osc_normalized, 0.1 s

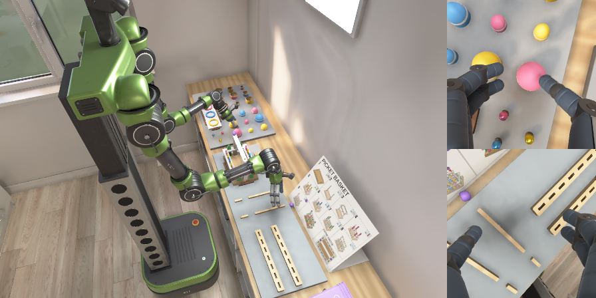R 560 -254 916, 1 -43 -90, -56 -75 35, 100, tips 0 -60 145, 12 58 147, -12 58 147. L 530 367 867, 45 18 -87, 16 -98 -12, 43, tips 0 31 145, 12 -30 146, -12 -29 146. Base. Camera 178 -983 2070, 13 69 -71, 96 -26 -7

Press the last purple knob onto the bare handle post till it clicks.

[0.029, -0.019, -0.059, 0.042, 0.028, -0.128, -0.59, 0.000, 0.000, 0.000, 0.000, 0.000, 0.000, 0.000, 0.000, 0.000, 0.000, 0.000, 0.000, 0.000, 0.000, 0.000, 0.31, 0.000, 0.000, 0.000, 0.000, 0.000, 0.000, 0.000, 0.000, 0.000, 0.000, 0.000, 0.000]
